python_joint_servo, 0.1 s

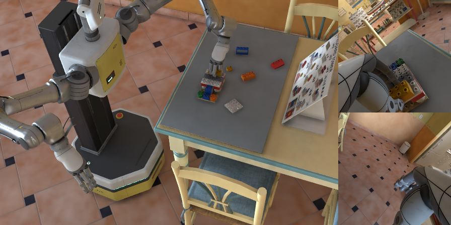R joints 82 134 -70 101 -76 70 -165, 370 -622 284, 0 0 -100, 90 -43 0, 104, tips 9 -10 133, 25 112 135, 7 113 135, -11 113 131. L joints 81 78 -74 113 126 -56 -44, 562 226 81, -1 -2 -100, -5 100 -2, 25, tips 15 -31 134, 26 -72 135, 7 -72 134, -11 -46 61. Torso joints 555. Base. Camera 1070 -1174 1608, -31 55 -78, 91 41 -7
right.servo_j([1.435, 2.340, -1.220, 1.754, -1.327, 1.227, -2.882])
right.gripper.move(0.104)
right.move_thumb(0.009, -0.010, 0.133)
right.move_index(0.025, 0.112, 0.135)
right.move_middle(0.007, 0.113, 0.135)
right.move_ring(-0.011, 0.113, 0.131)
left.servo_j([1.405, 1.356, -1.283, 1.977, 2.191, -0.976, -0.763])
left.gripper.move(0.025)
left.move_thumb(0.015, -0.031, 0.134)
left.move_index(0.026, -0.072, 0.135)
left.move_middle(0.007, -0.072, 0.134)
left.move_ring(-0.011, -0.046, 0.061)
torso.move(0.555)
base.move(0.000, 0.000, 0.000)

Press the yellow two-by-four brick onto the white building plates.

right.servo_j([1.435, 2.339, -1.215, 1.752, -1.327, 1.231, -2.882])
left.servo_j([1.426, 1.357, -1.304, 1.973, 2.206, -0.977, -0.770])
left.gripper.move(0.010)
left.move_thumb(0.018, -0.059, 0.123)
left.move_index(0.024, -0.058, 0.131)
left.move_middle(0.006, -0.058, 0.130)
left.move_ring(-0.011, -0.046, 0.060)
torso.move(0.554)
